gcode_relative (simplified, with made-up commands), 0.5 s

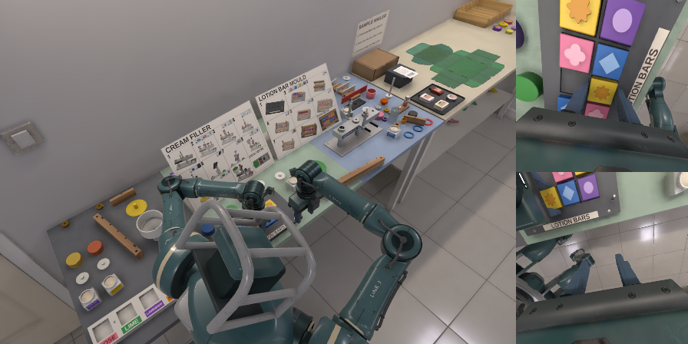R 419 23 167, 0 0 -100, 94 -33 0, 48. L 368 186 32, 1 0 -100, -32 -95 0, 48. Base. Camera -161 -218 1056, 55 40 -73, 54 -84 -5

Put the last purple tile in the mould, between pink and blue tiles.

T2 G91 G1 X-0.4 Y0.7 Z28.9
